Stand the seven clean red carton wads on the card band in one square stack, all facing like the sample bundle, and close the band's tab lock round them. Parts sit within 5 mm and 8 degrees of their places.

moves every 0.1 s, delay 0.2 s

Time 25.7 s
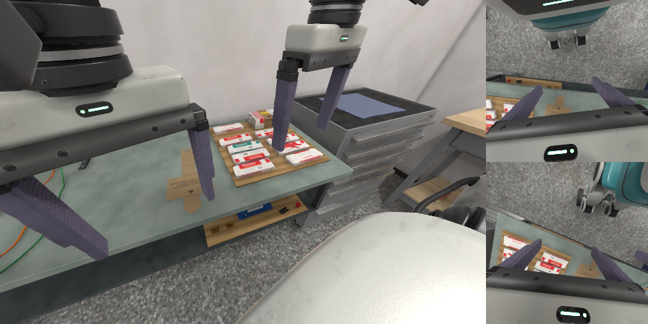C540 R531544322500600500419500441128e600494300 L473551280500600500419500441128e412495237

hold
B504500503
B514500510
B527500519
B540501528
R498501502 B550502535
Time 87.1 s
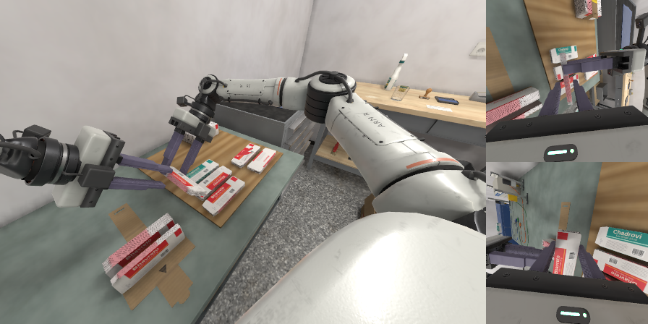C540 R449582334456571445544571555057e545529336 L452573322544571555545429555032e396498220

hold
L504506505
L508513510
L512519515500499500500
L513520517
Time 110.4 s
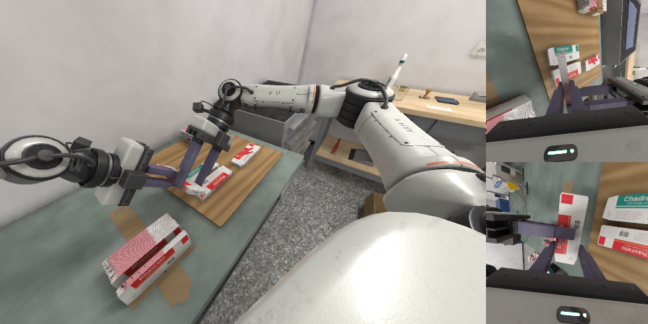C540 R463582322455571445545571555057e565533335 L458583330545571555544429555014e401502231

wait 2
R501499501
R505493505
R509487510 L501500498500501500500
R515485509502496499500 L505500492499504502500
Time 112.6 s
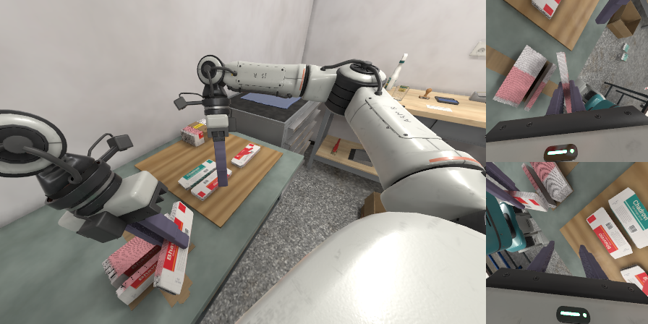C540 R487583329505593463486537592064e556524335 L468585285536593502593464505014e403495227

R493506514508483503500 L492504489501517508500e508493503
R490506513507483503500 L491504491501517508500
R488505513507483504500 L490504494502517508500
R486505512507484505500 L491503497503517508500
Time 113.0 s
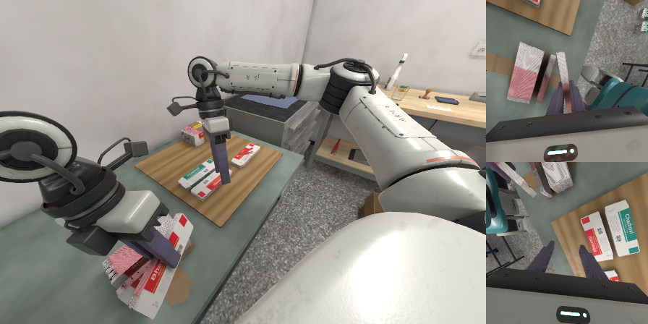C540 R484586336510597478458524588064e551524335 L465587278522597495595478477014e406492228

R483506511507484505500 L492503499504517508500
R481508510507483505500 L492503501504517508500
R480511508506483505500 L493503503504516507500
R480519504505485506500 L496502504503513505500
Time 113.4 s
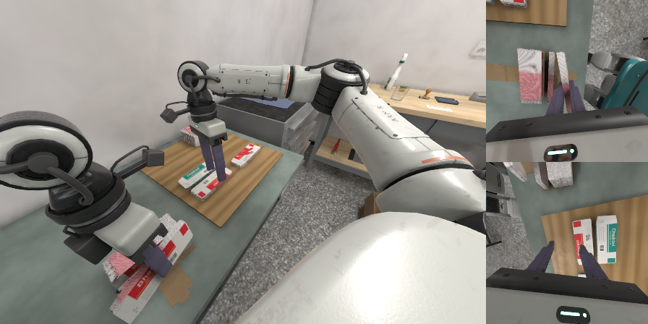C540 R478589341507599491436511576064e547525335 L461589277508600496587491452014e409491229

R481525502505487506500e494508501 L497501504503509504500
R488522501503491504500e496507501 L499501503502505502500
R495516500e499504500
R499509500e501502500 L500500500
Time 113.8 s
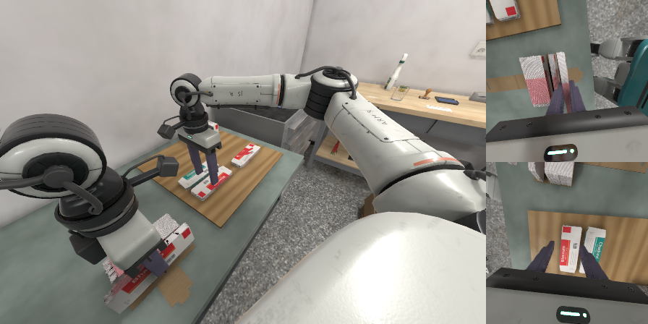C540 R470596343501600499422502562064e544527336 L459590278501600500578499438014e410490230

R500502500500500500500e500501500
Re500500500
hold
R500500500 L500501500
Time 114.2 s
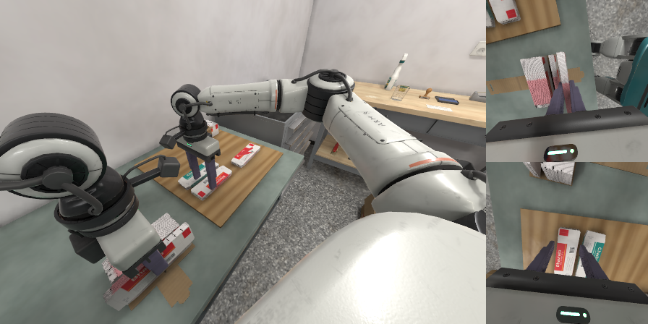C540 R469600343500600500420500560064e544528336 L459589279500600500577500437014e410490230

R500503499 L499506500
R499507499 L499513499
R499510499 L500521500e503504509
R500511499501500500500 L500527500
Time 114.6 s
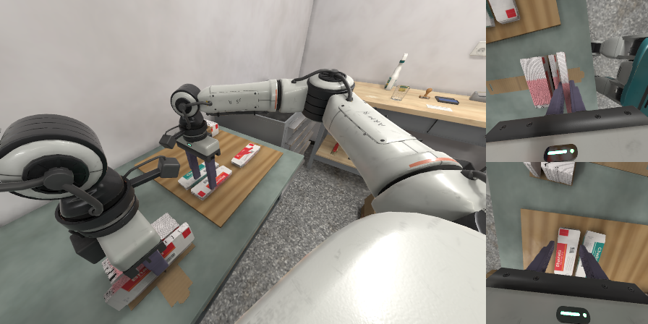C540 R469600343500600500420500560064e544528336 L459590279500600500578500437014e410491231

R500511500 L499527501
R500510500 L498523501
R500508500 L496514503
R500506500500500500490 L494506505
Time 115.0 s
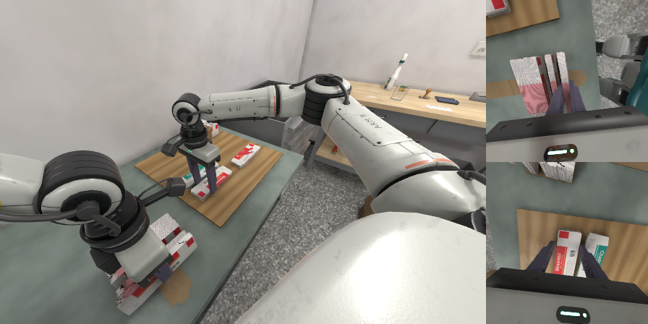C540 R469606343500600500420500560064e543531336 L458603279500600500577500437014e411495236

R500503500 L492501507
R500501500 L492500507
L493500505
L496500503
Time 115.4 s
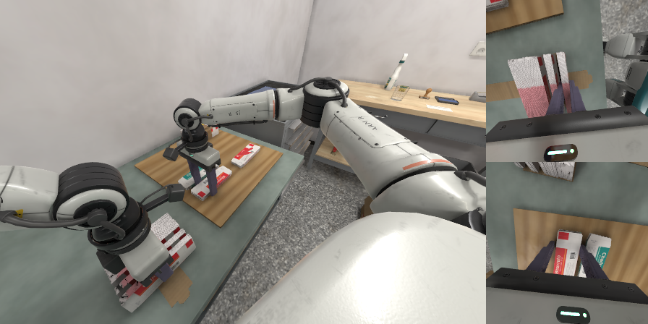C540 R469608343500600500420500560064e543532336 L456605281500600500578500437014e410497237

L501501499
L505502496500500501510
L505502496500500501505
L502501499500500500500
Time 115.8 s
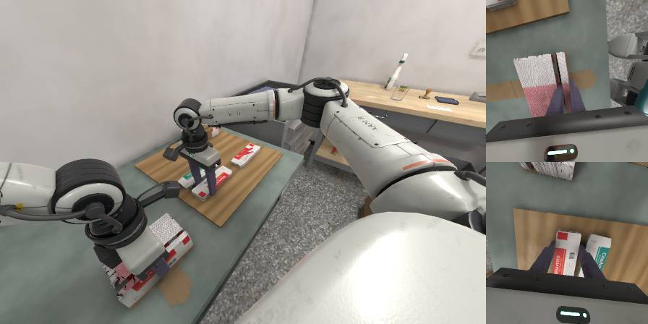C540 R469608343500600500420500559057e543532336 L454606282500600500578500437014e410498237

L500500500
R500499500 L500498500
R500491500 L500491500
R501481500500501500500 L500482500
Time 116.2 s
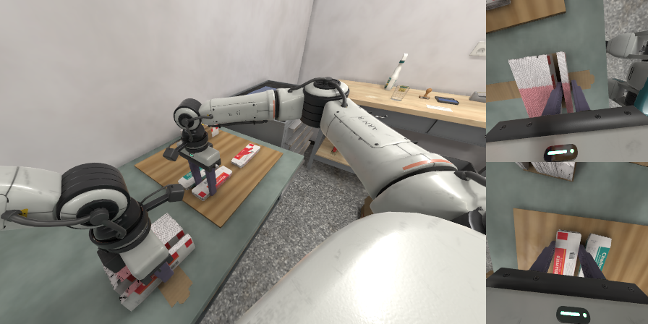C540 R469608343500600500420500560057e543532336 L455606281500600500578500437024e410497237

R506469500499504498500 L500472499
R512463499497509496500 L501465499499498499500
R516470498495513495500 L502471497498494498500e498489487
R517483497495515494500 L502480494497490496513e497493489
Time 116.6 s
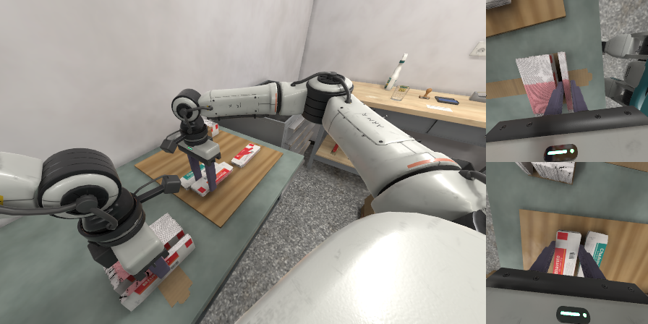C540 R470600343501600500421501562057e544528336 L456599281500600500578500437019e410494234

R515491497494516494500 L504487493496486494500e494498491
R513495495494517495500 L505491494495484493500e493501493
R511497494493517495500 L507493496496483492500
R509498493493517495500 L508493498497483492500
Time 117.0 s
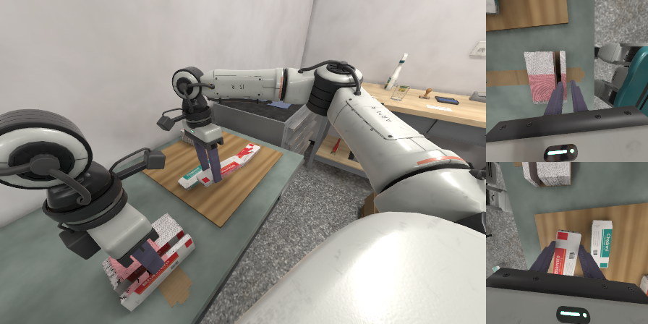C540 R477591341508599491437512577057e546525335 L457589279506600497586493449019e408491229

R506498492493517496500 L508492501497484492500
R504497492493516497500 L508492504497484492500
R501496492492516497500 L508492506498483492500
R498497492492517497500 L507492508499483492500
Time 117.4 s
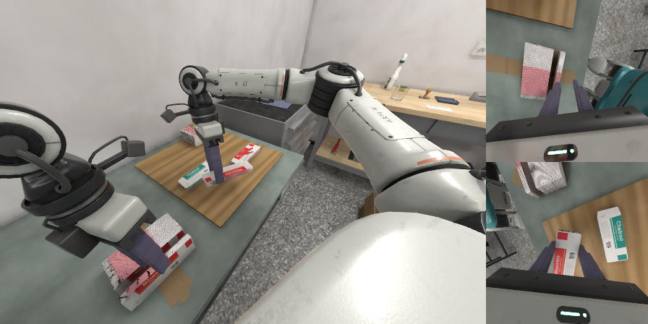C540 R481590338510597478461524589057e547525336 L460585278519598495594480473032e404492226

R495497492492517498500 L506492511500484492500
R494497492492517499500 L506491513500484492500
R492497494492517500500 L505492516500483491500
R489496495492516500500 L504493518501483491500
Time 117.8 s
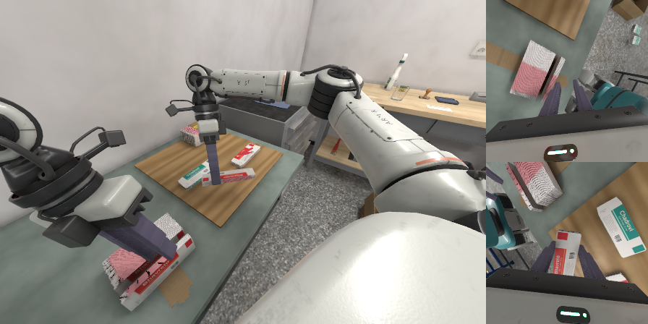C540 R480588335506593464485536592057e547527336 L463581281532595499595468497032e402494223

R486496497492516500500 L501494521502484492500e497501496
R484496498492517501500 L500495523502484492500
R483496499492517502500 L498495525503483492500
R481496502492517502500 L496496527503483492500
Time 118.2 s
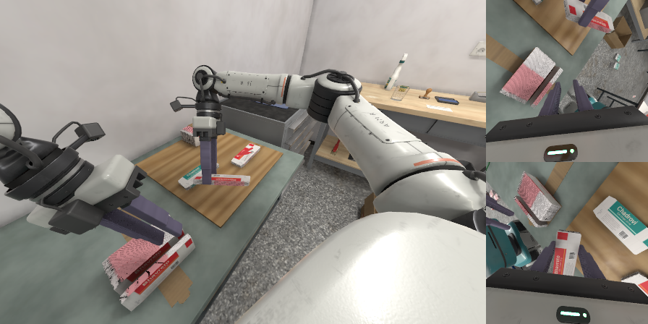C540 R475587333496588452508548588057e548529336 L465578289543590510588456520032e399495221

R479496504492517502500 L493496528504484493500
R478496506493517503500 L491496529504484493500
R477496509493516504500e499502500 L488495530505483493500
R476496510493516504500e498502500 L486495531505483493500
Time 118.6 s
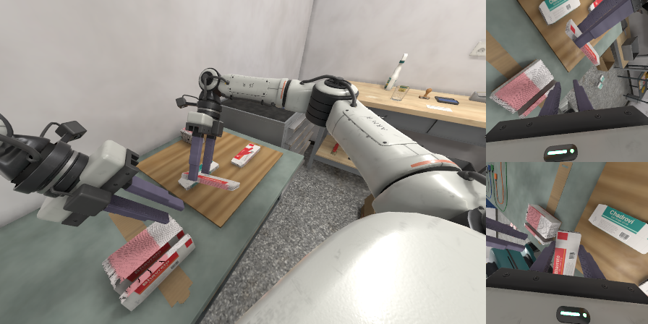C540 R467585333480581445529559576057e547532336 L463576301549584525574445539032e398496220

R473495506494516504500 L483495531506483494500
R472496500495514504500 L481495530506484495500
R477496494497508503500 L483496524505487496500
R485497491498503501500 L487498517504491497500
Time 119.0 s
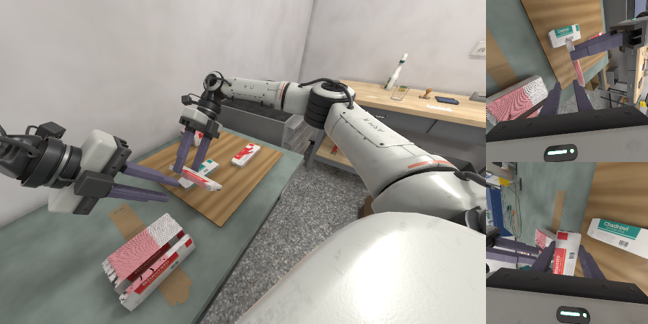C540 R456583337462574444542568561057e547533336 L457574314549576544556435551032e396498220

R493499493499501500500 L493499509502495498500
hold
hold
hold
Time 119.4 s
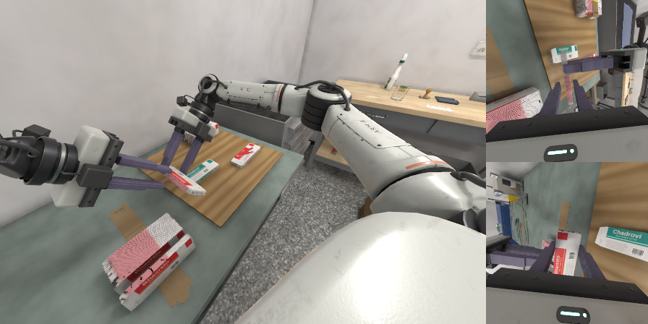C540 R449582334456571445545571555057e545534336 L451573322545571554544429555032e396498220

R500500500 L504506504
L509513510500500501500
L512519514
L513520515
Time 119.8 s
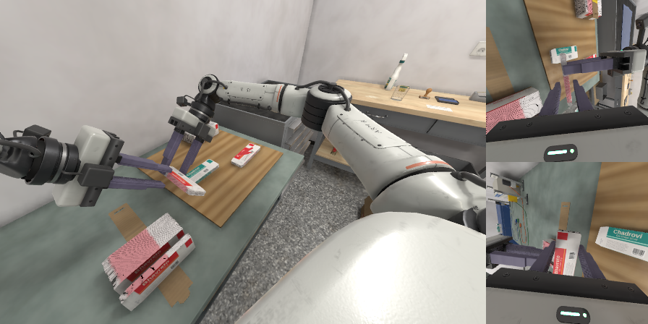C540 R449582334456571445545571555057e545534337 L453575324545571554545429555032e397499223

L511517512
R500499500 L507511509
L503505505
hold
